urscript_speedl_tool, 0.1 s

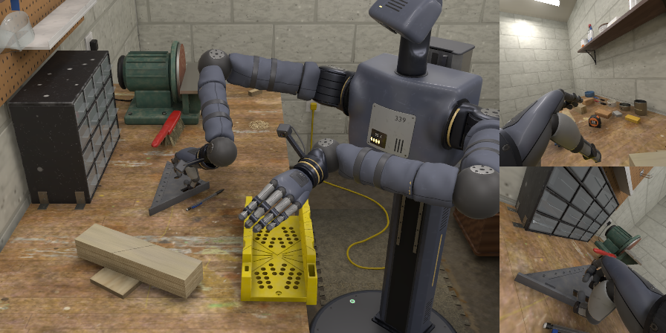R -182 787 1272, -22 95 22, -58 -31 75, 9, tips 17 30 107, 18 64 108, 6 43 75, -10 40 66, -21 39 60. L 2 620 871, -70 64 -32, 14 56 81, 96, tips 15 10 124, 21 -104 125, 4 -104 126, -13 -104 122, -28 -103 103. Camera 842, 0 50 86, 100 0 0

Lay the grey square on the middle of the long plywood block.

speedl(in_tool([0.000, 0.000, 0.000, 0.00, 0.00, 0.00]), a=5) # right
rq_move(230) # right
set_thumb([0.000, 0.000, 0.000]) # right
set_index([0.000, 0.000, 0.000]) # right
set_middle([0.000, 0.000, 0.000]) # right
set_ring([0.000, 0.000, 0.000]) # right
set_little([0.000, 0.000, 0.000]) # right
speedl(in_tool([-0.008, 0.004, -0.002, 0.00, 0.00, 0.00]), a=5) # left
rq_move(0) # left
set_thumb([0.000, 0.000, 0.000]) # left
set_index([0.000, 0.000, 0.000]) # left
set_middle([0.000, 0.000, 0.000]) # left
set_ring([0.000, 0.000, 0.000]) # left
set_little([0.000, 0.000, 0.000]) # left
